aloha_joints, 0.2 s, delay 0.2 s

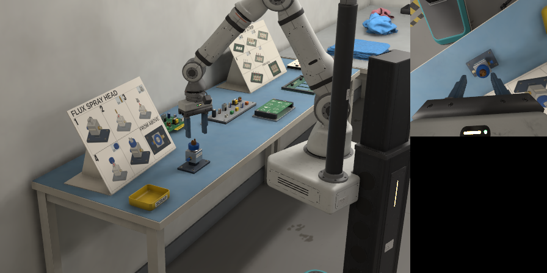R joints -38 23 117 0 41 46, 415 279 129, -2 -2 -100, 13 99 -2, 55. Torso joints 486. Camera -1068 1532 918, 70 -61 -38, -66 -75 0
[-0.668, 0.397, 2.044, -0.007, 0.723, 0.807, 0.50, 0.486]

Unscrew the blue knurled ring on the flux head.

[-0.681, 0.418, 2.048, 0.002, 0.669, 0.836, 0.50, 0.486]
